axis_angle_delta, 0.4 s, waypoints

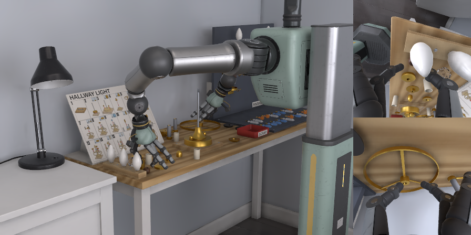R 688 -310 57, 50 12 -86, -11 99 7, 37, tips 0 -29 145, 23 102 129, 0 26 146, -23 98 133. L 425 375 46, 4 -20 -98, 99 15 0, 36, tips 0 28 145, 23 -103 129, 0 -26 146, -23 -102 129. Base. Camera -854 1641 630, 65 -73 -23, -75 -66 0

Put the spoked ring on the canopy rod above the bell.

right position: 3.9 -1.6 -0.8; rotation: 0.06 0.00 -1.00 6.5; thumb: 0.0 0.0 0.0; index: 0.0 0.0 0.0; middle: 0.0 0.0 0.0; ring: 0.0 0.2 -0.2
left position: 0.0 0.0 0.0; gripper: 3.6; index: 0.0 0.0 0.0; ring: 0.0 0.0 0.0
base: 0.0 0.0 0.0
